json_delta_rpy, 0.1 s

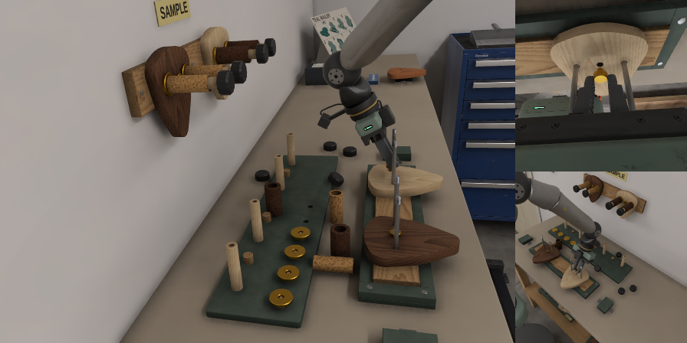R 403 -123 87, -47 0 -88, 1 -100 0, 17. Base. Camera 430 763 482, 27 -87 -42, -96 -26 -9

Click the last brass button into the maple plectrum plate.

{"arm": {"position": {"x": -1.5, "y": -0.8, "z": -5.8}, "grip": 0.00}}
